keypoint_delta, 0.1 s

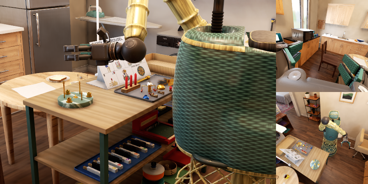R -228 301 1278, -95 11 30, 31 14 94, 112. Base. Camera 708, 1 33 94, 100 -2 0

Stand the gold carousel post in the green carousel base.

R500500500 B500500431
